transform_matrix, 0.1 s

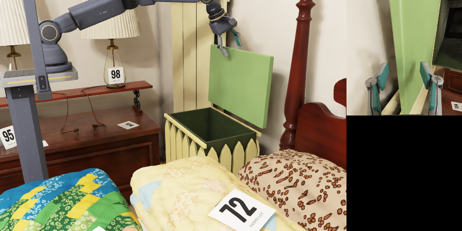R 766 -204 1045, 49 0 -87, -87 0 -49, 61. Camera 55 -1269 1218, 37 87 -33, 92 -40 -2
matrix: -0.005 -0.870 0.494 0.766 -1.000 0.005 -0.003 -0.204 0.000 -0.494 -0.870 1.045; gripper: 0.061

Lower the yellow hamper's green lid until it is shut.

matrix: -0.005 -0.867 0.497 0.773 -1.000 0.006 0.000 -0.204 -0.003 -0.497 -0.868 1.034
